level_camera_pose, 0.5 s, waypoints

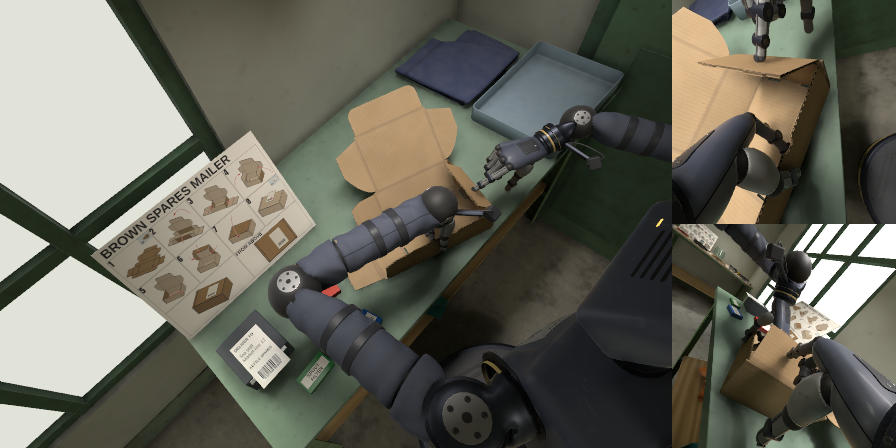R 258 825 555, -51 84 -18, -79 -54 -29, 72, tips 15 -13 123, 16 105 124, 6 43 74, -10 40 66, -21 39 59. L 130 872 447, -3 95 -30, -21 -30 -93, 37, tips 19 -30 125, 24 -51 125, 0 -114 126, -7 -24 95, -21 -38 93. Camera 1712, -12 86 50, 99 14 0
R564706389449584482421446471072t500500500i500500500m500500500r500500500l500500500 L532718362497595470479470407037t500500500i500500500m500500500r500500500l500500500

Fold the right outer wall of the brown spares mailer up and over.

R564707389450585482421447471071i499499500 L533721361498594467480467408023t495490497i499505498m503499500r500503496l501499501
